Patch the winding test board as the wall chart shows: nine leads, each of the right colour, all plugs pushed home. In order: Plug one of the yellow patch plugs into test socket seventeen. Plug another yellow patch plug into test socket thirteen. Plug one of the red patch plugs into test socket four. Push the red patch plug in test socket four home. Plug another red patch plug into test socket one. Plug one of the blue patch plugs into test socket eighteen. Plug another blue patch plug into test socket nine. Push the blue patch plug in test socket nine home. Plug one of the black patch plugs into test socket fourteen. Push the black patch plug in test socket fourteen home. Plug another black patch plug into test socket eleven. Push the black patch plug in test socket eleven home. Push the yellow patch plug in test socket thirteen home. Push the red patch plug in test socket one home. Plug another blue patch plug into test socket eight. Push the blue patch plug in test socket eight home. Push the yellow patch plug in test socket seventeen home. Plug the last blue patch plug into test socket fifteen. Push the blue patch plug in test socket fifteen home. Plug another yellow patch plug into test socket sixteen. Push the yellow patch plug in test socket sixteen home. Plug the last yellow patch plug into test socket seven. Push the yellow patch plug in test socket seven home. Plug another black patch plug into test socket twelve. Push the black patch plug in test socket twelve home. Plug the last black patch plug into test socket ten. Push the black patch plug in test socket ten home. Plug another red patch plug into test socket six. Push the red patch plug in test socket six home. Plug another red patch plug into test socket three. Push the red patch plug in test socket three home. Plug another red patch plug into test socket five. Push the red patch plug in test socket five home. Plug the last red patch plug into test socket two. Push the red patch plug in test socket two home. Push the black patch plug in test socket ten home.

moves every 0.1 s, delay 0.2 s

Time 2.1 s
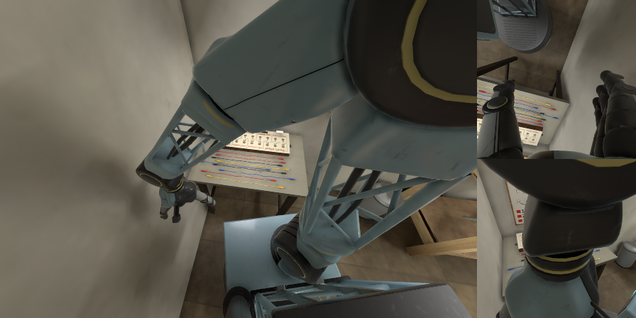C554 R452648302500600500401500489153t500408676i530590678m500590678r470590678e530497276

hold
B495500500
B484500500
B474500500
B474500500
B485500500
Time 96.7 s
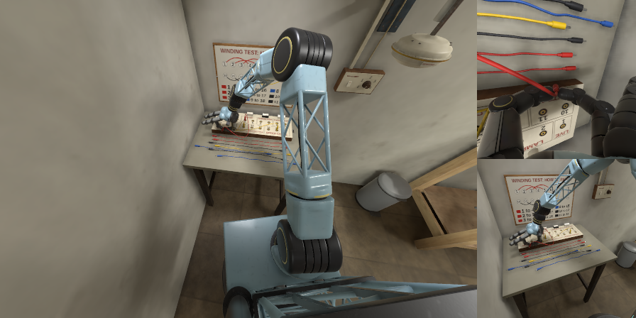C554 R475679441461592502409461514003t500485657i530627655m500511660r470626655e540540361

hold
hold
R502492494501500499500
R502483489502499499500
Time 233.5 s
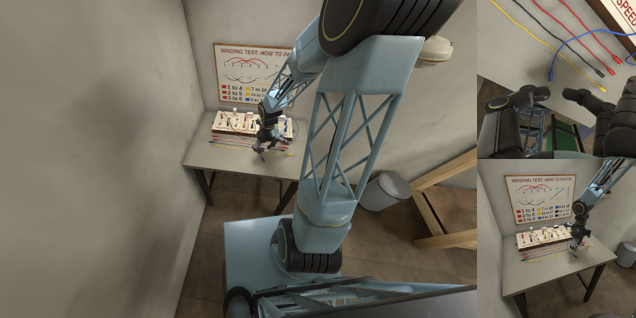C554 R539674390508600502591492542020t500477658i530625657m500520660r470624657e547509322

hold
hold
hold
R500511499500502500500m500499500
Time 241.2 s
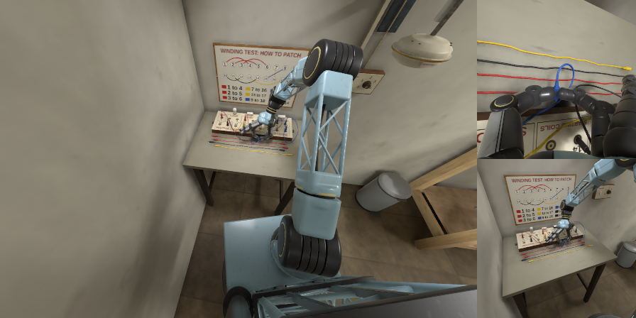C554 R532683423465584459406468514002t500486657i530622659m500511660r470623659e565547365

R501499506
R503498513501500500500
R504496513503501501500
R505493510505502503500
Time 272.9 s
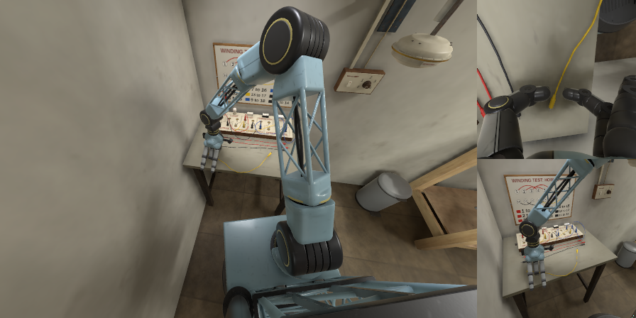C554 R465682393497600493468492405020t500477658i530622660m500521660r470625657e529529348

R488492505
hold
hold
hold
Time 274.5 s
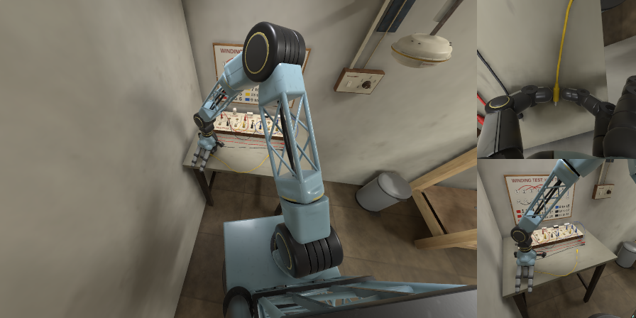C554 R458692396497600494449493414012t500481655i530622659m500516659r470623659e521536353

R499505498t500511497i500493506m500481490r500494504
Rt500511497i500495504m500483490r500496503
Rt500511497i500497502r500496503
Rt500512496i500496502m500483491r500496503
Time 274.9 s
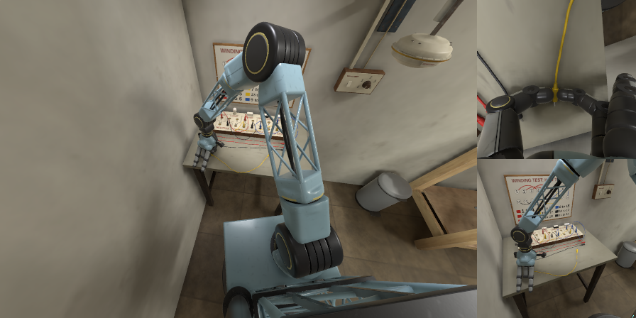C554 R457692396496600494449493414004t500483654i530613667m500510657r470613667e521536354

Ri500497502
Ri500495503m500482490
R500503498t500512495i500493504m500481489r500496502
R500496498i500495503
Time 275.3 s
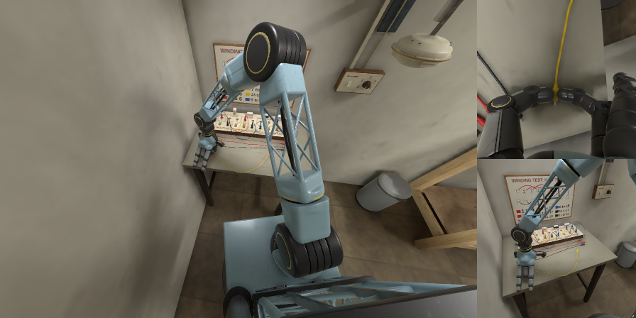C554 R457692396496600493449492414003t500484655i530609670m500510657r470612668e522536354

R500486499499502500500i500496502
R501471501495507503500i500496502
R503461503490513506500
R509467511486520505500i500496502e527498505
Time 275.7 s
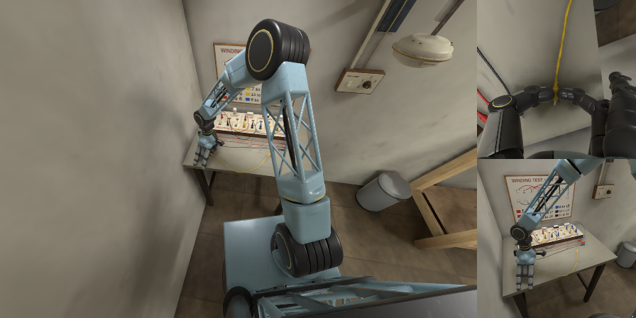C554 R458683396492599489443486419003t500485656i530601674m500511659r470602674e526534352

R516479521484525501500
R521490528483528498500
R525495531483530498500
R526497532484530499500
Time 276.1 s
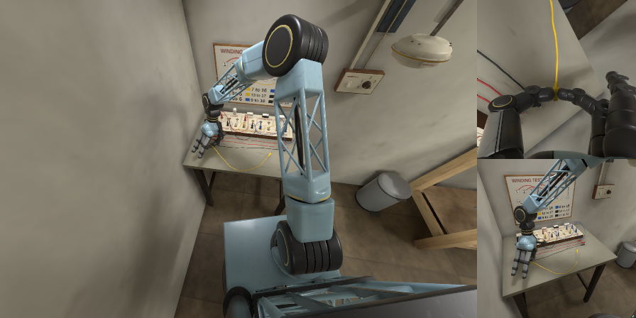C554 R463676403485595474421472446003t500485656i530598675m500511659r470602674e535536356

R527498533484530500500t500512493i500498500
R526499533484529502500
R525502533486526504500i500498501
R520512531490518502500
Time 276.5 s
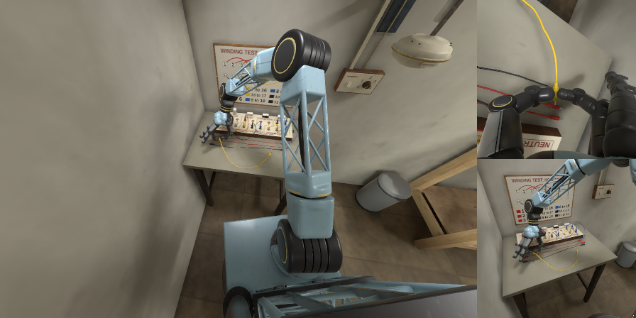C554 R474674417470587462407465493003t500485656i530596676m500511659r470602674e544545364

R513521528495510498500
R505522522498505496500
R502517515499502497500
R501509507t500513493i500499500m500479487
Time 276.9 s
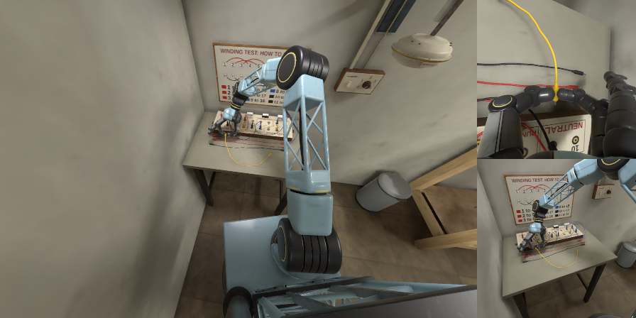C554 R480682430464584459407467514003t500485656i530595676m500511659r470602674e547556372

hold
hold
hold
Rt500514493i500507497m500478486
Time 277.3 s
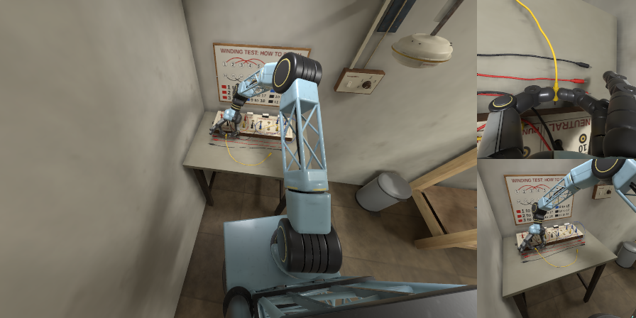C554 R480683431464584459407468515002t500485656i530594676m500511659r470602674e546558373

Ri500514493
Ri500514492
Rt500513492i500513492
Ri500513491
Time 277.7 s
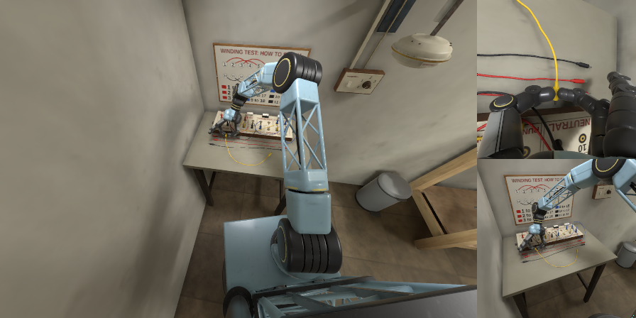C554 R480684431465584459407468514002t500486657i530606671m500511660r470602674e546558373

Ri500513491
Ri500512490
Ri500509492
hold
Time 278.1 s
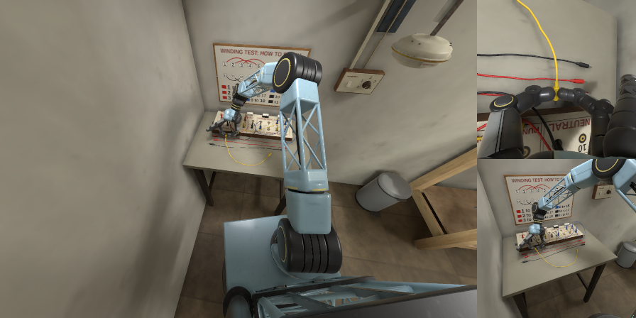C554 R480684431465584459407468514002t500486657i530622659m500511660r470602674e546558373

hold
R501499507501500499500
R503498513
R504495513502500501500
R505493509504501503500
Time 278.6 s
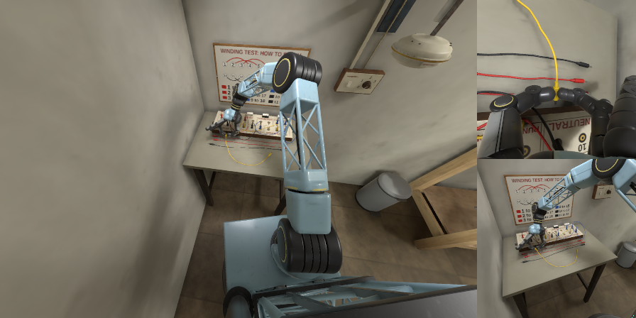C554 R480683433465585460406468514002t500486657i530623658m500511660r470602674e545559374

R505492509508503503500
R505493510510504503500
R504494509512505501500
R503496506514506500500
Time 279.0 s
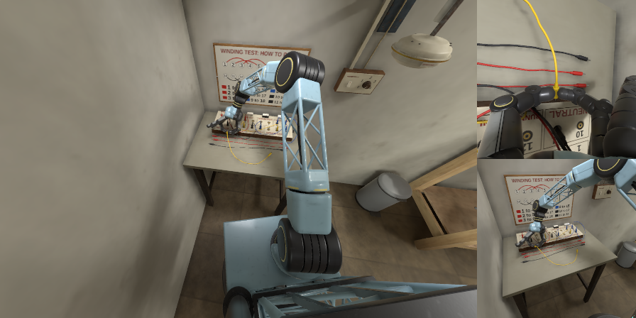C554 R482681436461586467408464514003t500485658i530623658m500512661r470602674e549555371

R501496503515506499500
R501496502515506499500
R501497502514505498500
R501497502511504498500
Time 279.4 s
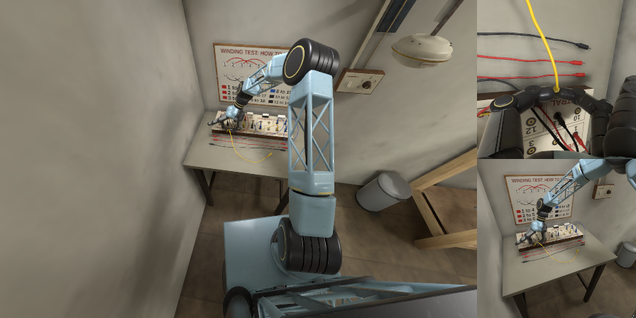C554 R483679439460591488409461514003t500485658i530623658m500511661r470602674e551544364

R500498501507503499500
hold
hold
hold
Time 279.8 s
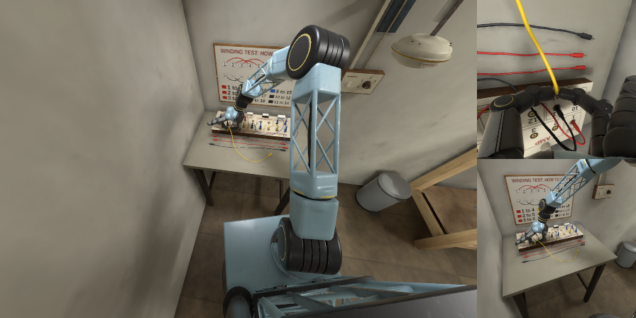C554 R483679440461592503409461514003t500485658i530623658m500511661r470602674e550539360

R502492495501500499500
R505483489501499499500
R514472484500493500500
R525465485497485502500
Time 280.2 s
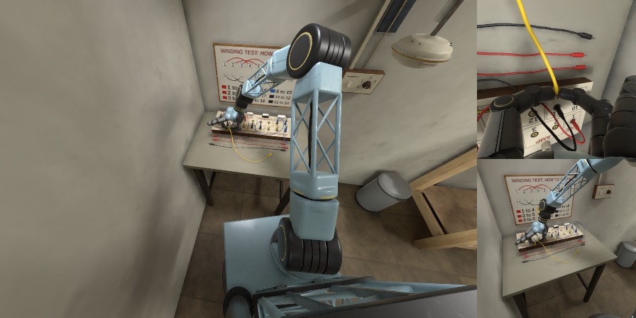C554 R484676438462592504409462513003t500485658i530623658m500511661r470602674e551535356

R539463489494476503500e531497493
R549464493492470503500
R559474499492468500500
R569485504492470497500
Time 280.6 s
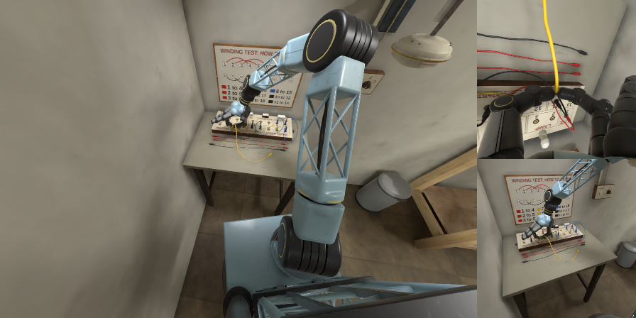C554 R499659432461591486410459486003t500485658i530623658m500511661r470602674e563532352

R573492508493471495500
R574495510495472494500
R566500517496475487500
R554507526498479480500
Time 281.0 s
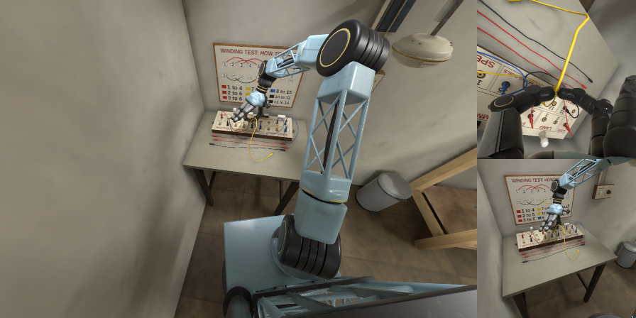C554 R525655434474591467420460455003t500485658i530624658m500511661r470602674e571540357

R531518531502486476500
R514526529507494477500
R504526521508498481500
R501522512506499487500
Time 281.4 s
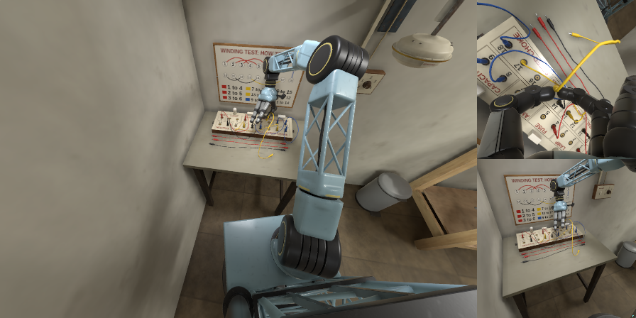C554 R545659445507593464426481435003t500485658i530624658m500511661r470602674e561549366

R501513505504499493500
R501505501
hold
hold
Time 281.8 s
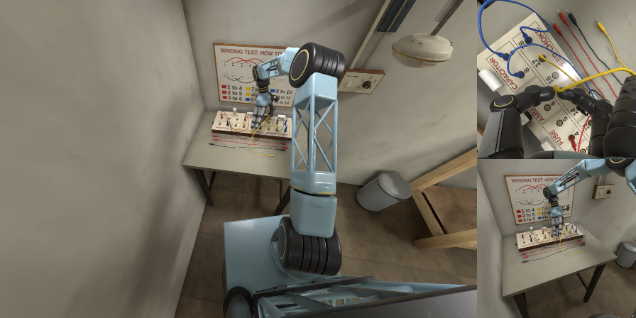C554 R547667449522593471425497434003t500485658i530624658m500511661r470602674e556550368

hold
hold
hold
hold
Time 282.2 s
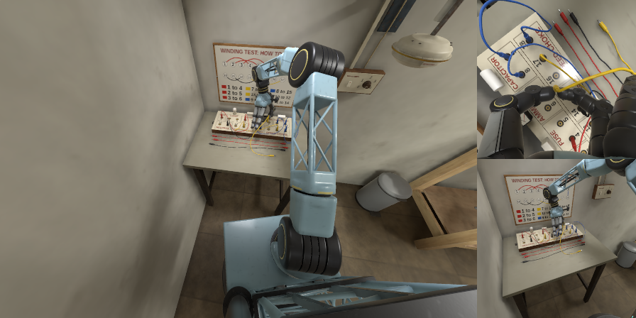C554 R547667449522593472425498433003t500485658i530624658m500511661r470602674e556550368

hold
hold
R500498500
R500490500
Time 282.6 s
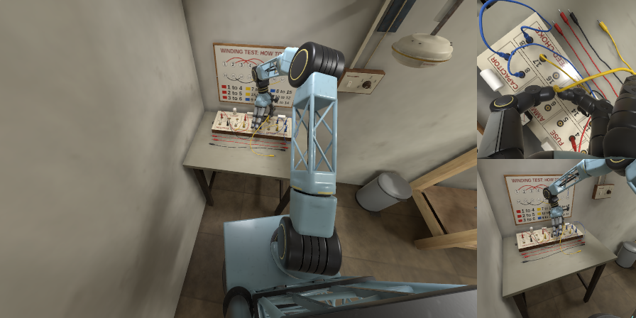C554 R547667449522593472425498433003t500485658i530624658m500511661r470602674e556550368

R501484499499500500500
R506488492497500498500
R511499486495500497500
R508512489496500498500
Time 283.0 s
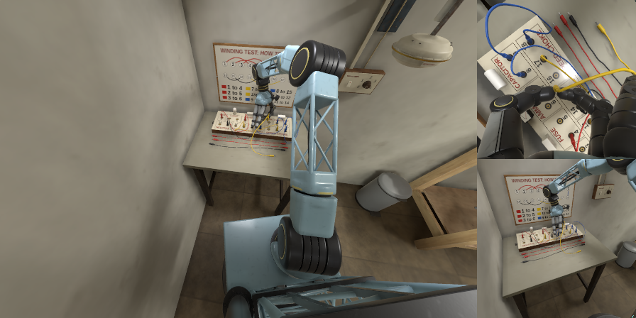C554 R548662448523593470425497433003t500485658i530624658m500511661r470602674e556548367

R504521496
R501525500
R500524500
R500519500
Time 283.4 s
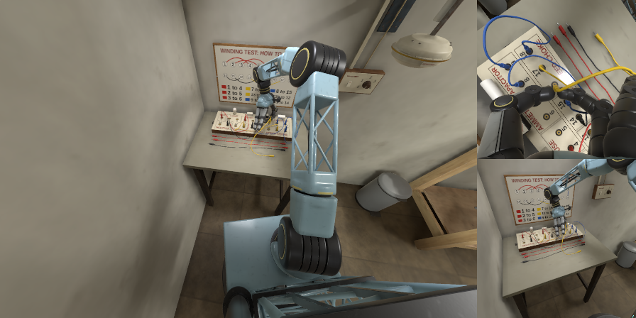C554 R550669445525591467425496434003t500485658i530624658m500511661r470602674e556551369

R499514500
R499510500500500500500
R500507500
hold
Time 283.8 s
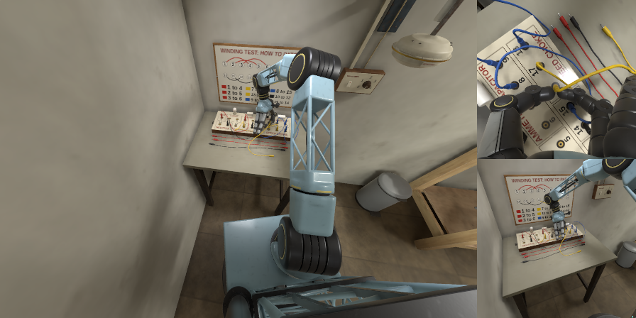C554 R550677445525591467425496434003t500485658i530624658m500511661r470602674e556555371

hold
R500502500
hold
R500503500
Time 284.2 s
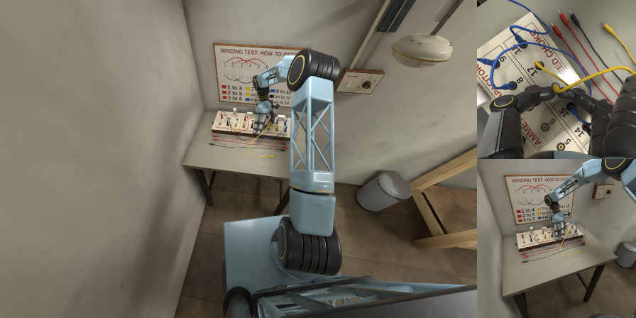C554 R550677445524591466425495434003t500485658i530624658m500511661r470603673e556555371

R500505500
R500508500
R500508500
hold
hold
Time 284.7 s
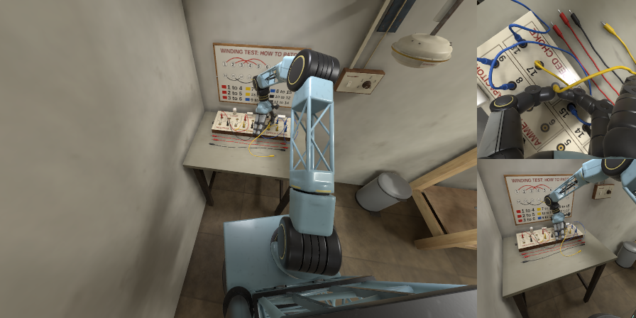C554 R550678445524591466426495433003t500485658i530624658m500512661r470604672e557556372

R500502500t500498499i500502498m500503499r500523481
R500499500t500494500m500508499r500524480
R500498500t500492500m500510499r500524479
Rm500507500r500510491
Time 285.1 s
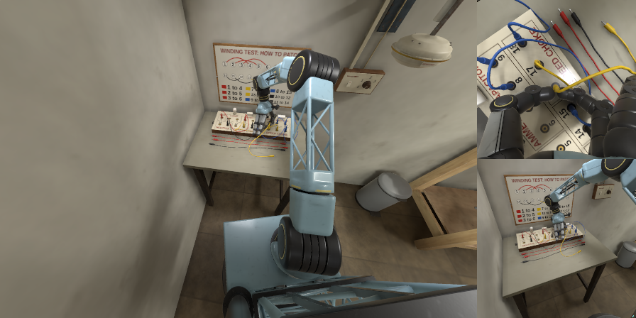C554 R550678445524591466425495434006t500484657i530624658m500513659r470617664e556556371

Rt500498500m500502500r500506495
Rr500503498
R500496499499499503500m500499501r500501499
R501493498498497507500
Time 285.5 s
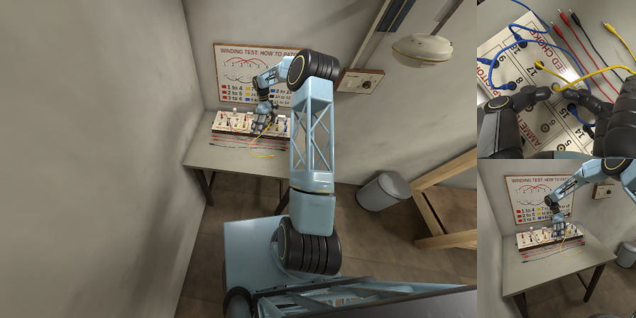C554 R550678445525591467425496434018t500479658i530623658m500520659r470626656e556555371

R502492497498497508500
R502493497498498508500
hold
R501499500499499502500
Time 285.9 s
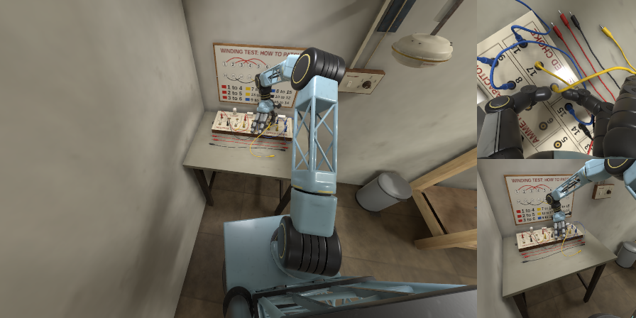C554 R550675444518592465429488431017t500479658i530623658m500519660r470624658e561554370

hold
hold
hold
hold
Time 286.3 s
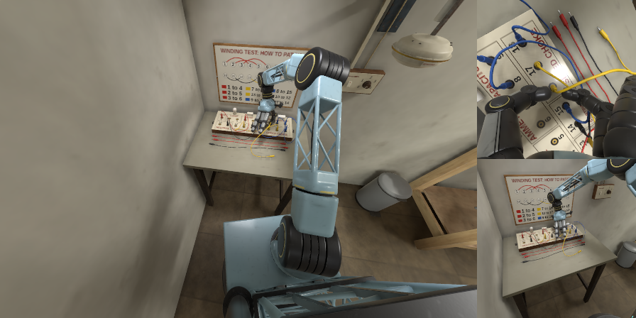C554 R550675444515592464430485431017t500479658i530623658m500519660r470624658e562554370

Rt500503500i500501499m500496500r500501499
Rt500505500m500495500
Rm500494499
Rt500504500i500502498m500494499
Rt500503500m500495500
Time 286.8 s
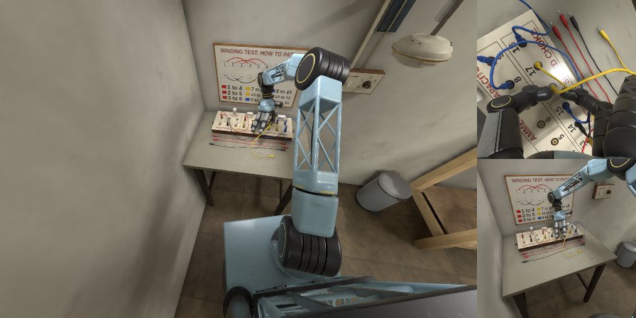C554 R550675444515592464430485431009t500483658i530622659m500515660r470623659e562554370

Rt500504500m500495500
Rt500501498m500497498
Rt500508495i500499500m500487492r500499501
Rt500513492i500496503m500479487r500495504
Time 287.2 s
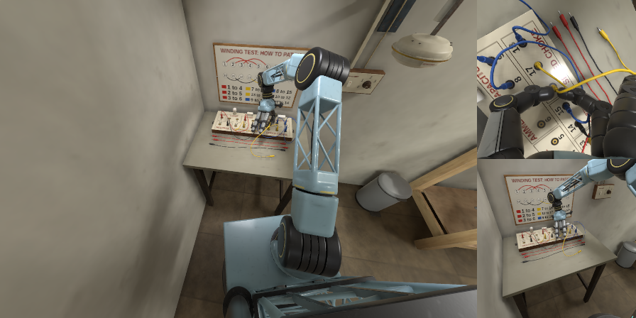C554 R550675444515592464430485431004t500484658i530622660m500511660r470623659e562554370

Rt500515491i500493505m500478485r500491507
Ri500494504r500491507
Rt500516490i500496502m500478485r500492506
R500502499i500499500r500492505
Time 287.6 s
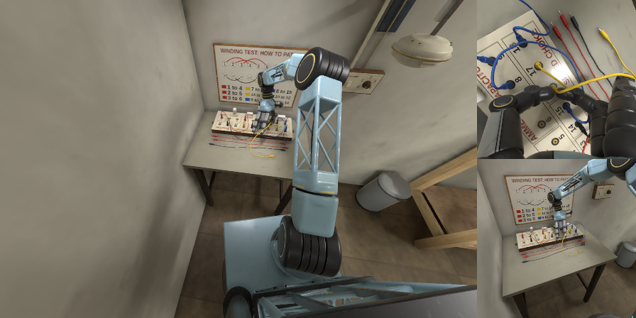C554 R550675444515592464430485431002t500484658i530610669m500509660r470615665e562554370

R500504499r500493505
R499507499i500504498r500494504
R499509499r500495503
R499511499r500499500
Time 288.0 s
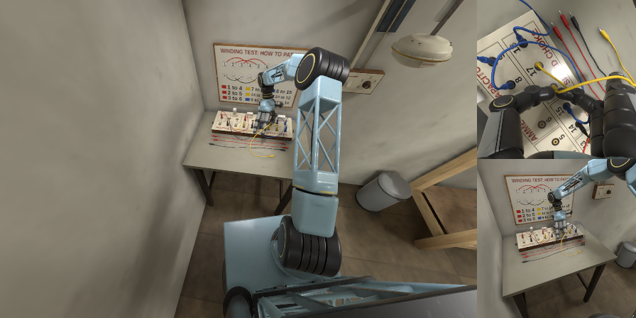C554 R551675445515592465430485430002t500484658i530604673m500510660r470607671e562555370

R499512499r500499500
R499510499i500499500r500498501
Rr500495502
Ri500497502r500495502
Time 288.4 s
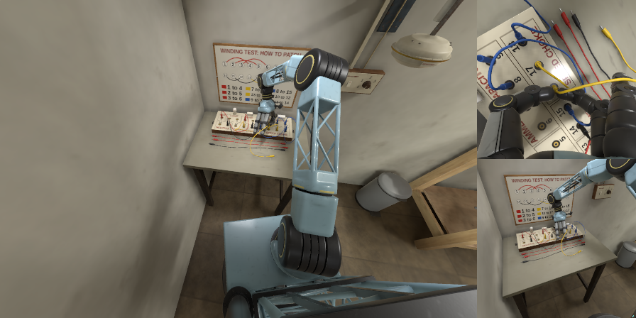C554 R550677445516592465430485430002t500485658i530607671m500510659r470603673e562555371

Ri500495503r500496502
Rr500495502
Ri500498501
Ri500499500
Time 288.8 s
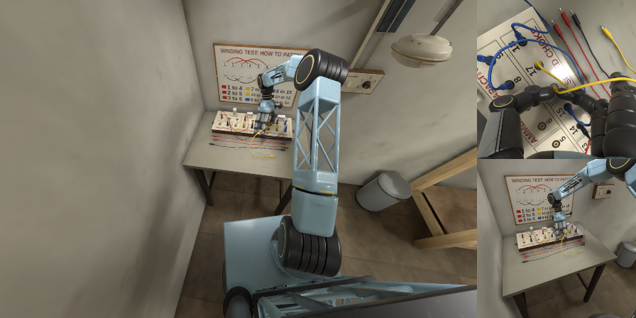C554 R550677445516592465430485430002t500485658i530602674m500510659r470596676e562555371

hold
Ri500498501
Ri500497501
R499505498t500512493i500502499m500482489r500506497
R499500498t500502497i500514491m500496496r500518490
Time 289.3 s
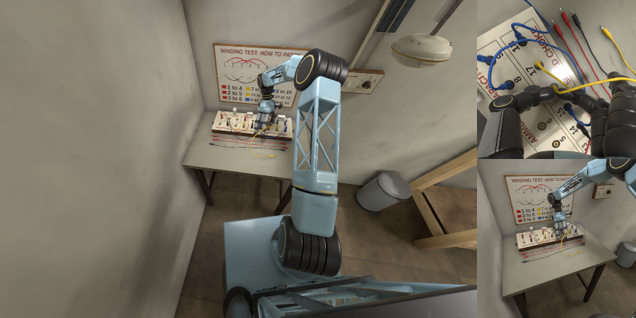C554 R550676445516592465430485430002t500485658i530600674m500510659r470595676e562555371

R499498498t500494501i500516490m500508500r500522487
Rt500492501i500516489m500511501r500521486
Rt500492501i500514489m500512502r500515489
Rt500496500i500510492m500506501r500509493
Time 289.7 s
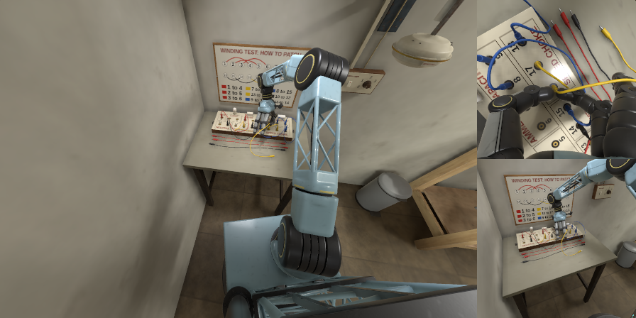C554 R550676444515592464430485430011t500481658i530615665m500515659r470616664e562555370

R500496501502500498500
R500490502505500494500
R499484504509500491500
R499480505511500489500t500501500
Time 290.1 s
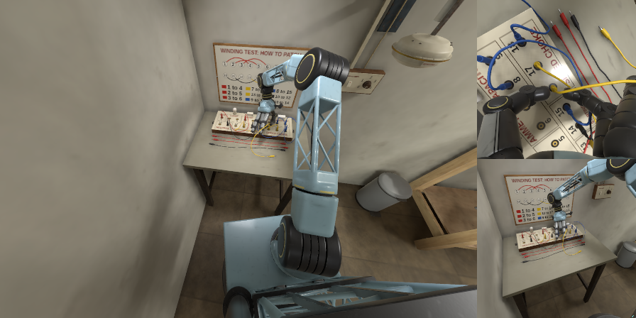C554 R550674444519593467429490430021t500477658i530624657m500521660r470625657e560552369

R500475504511500490500
R499472503508500492500
R499474502505500495500
R500481501
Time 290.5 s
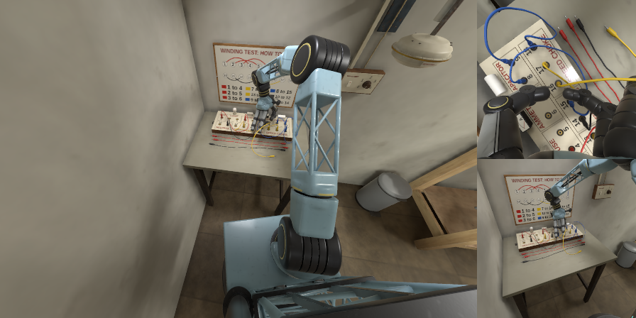C554 R551664447532593481429510430021t500477658i530625657m500521660r470625657e553542362

R501489500
hold
hold
hold
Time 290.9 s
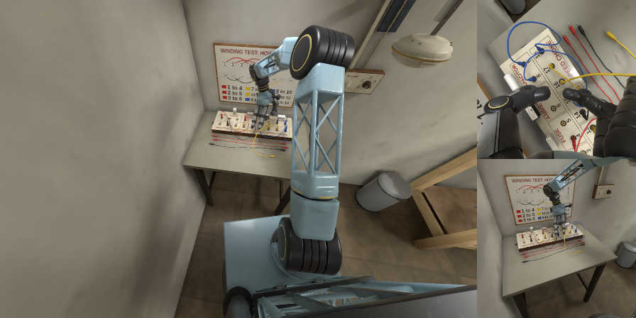C554 R550658447533593483429513430020t500477658i530625657m500521660r470625657e552539360

Ri500496503
Ri500488510
Ri500487510
Ri500487509
Ri500487509
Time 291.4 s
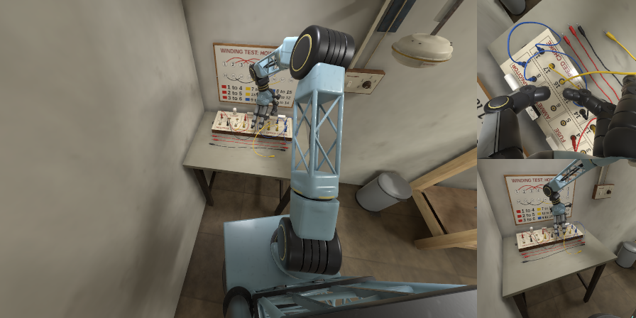C554 R551658447533593483429513430020t500477658i530615665m500521660r470625657e552539360

Ri500486508
Ri500488506
Ri500494503
Ri500494502
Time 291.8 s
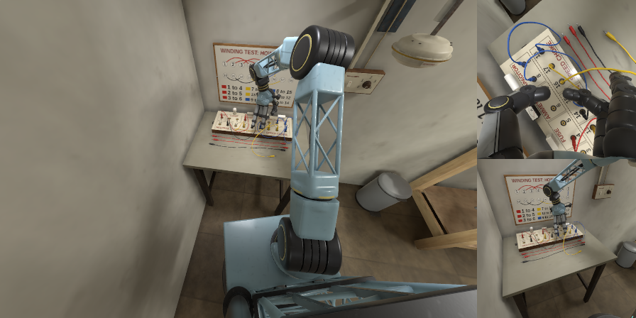C554 R551658447533593483429513430020t500477658i530597675m500521660r470625657e552539360

Ri500494502
hold
Ri500494502
Ri500494501
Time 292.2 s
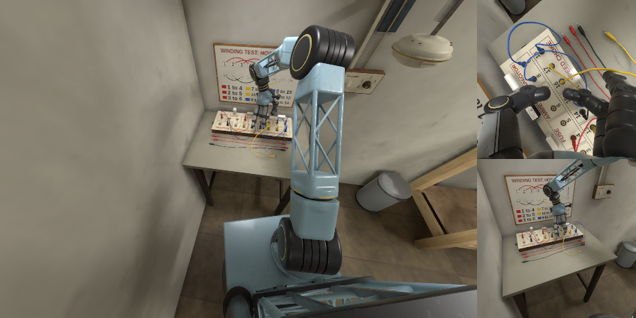C554 R551658447533593483429512430020t500477658i530592677m500521660r470625657e552539360

R500493500501500501500i500495501
R500484500503499502500i500495501
R500472499505499504500i500494501
R500464498506499505500
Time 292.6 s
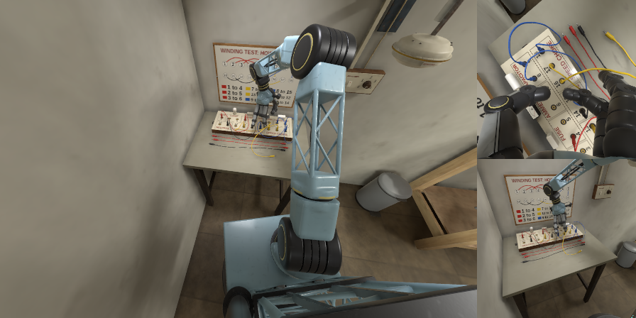C554 R550654447532594486430513430020t500477658i530585679m500521660r470625657e553537358

R499461492506499507500i500495501
R498463485506499508500i500495500
R497473471505499509500i500495500
R494486459504499509500i500495500
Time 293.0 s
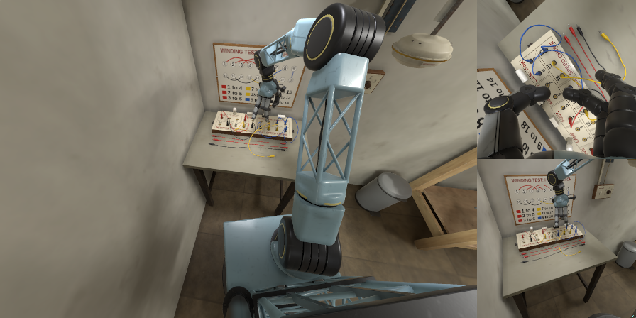C554 R550638443522597495429513430020t500477658i530577680m500521660r470625657e557525345

R493496452502499509500i500495500
R493501450501499509500i500495500
R494503452500500509500i500495500
R494503455500500508500i500495500
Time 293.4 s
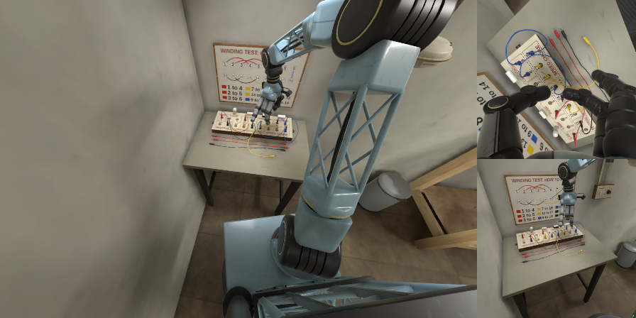C554 R546637422510600500429507430021t500477660i530571680m500521660r470625657e560512326

R494503465500500507500i500495500
R496502475500500505500i500495499
R498501487499500503500i500496499
Ri500496499
